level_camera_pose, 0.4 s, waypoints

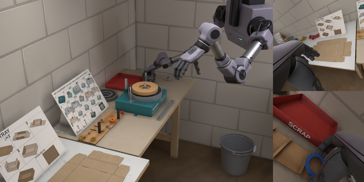R 88 1171 2670, 0 100 0, -91 0 40, 52, tips 15 13 124, 23 80 125, 5 80 125, -11 40 64, -27 38 58. L 232 675 1605, 0 100 0, 96 0 29, 96, tips 15 12 123, 26 -105 124, 5 -106 125, -16 -106 122, -40 -102 103. Base. Camera 1202, -1 43 90, 100 1 0
R522793917500600500409500540052t500500500i500500500m500500500r500500500l500500500 L558669651500600500596500529096t500500500i500500500m500500500r500500500l500500500 B500500500

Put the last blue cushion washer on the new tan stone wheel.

R521783915500600500407500537049t500502500i500498500m500499500r500500499l500500499
